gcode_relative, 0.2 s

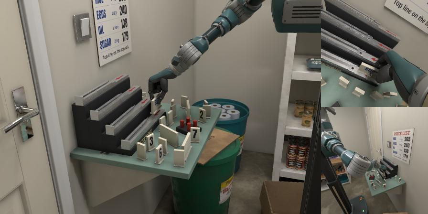R 506 -152 890, 10 21 -97, 99 -8 9, 0, tips 15 36 124, 16 55 125, 6 45 63, -10 42 56, -22 42 51. Base. Camera 128 951 1331, 29 -88 -37, -95 -30 -4

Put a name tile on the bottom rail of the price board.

G91 G1 X1.5 Y2.7 Z-7.8 A-0.7 B1.3 C-1.5 S0.0
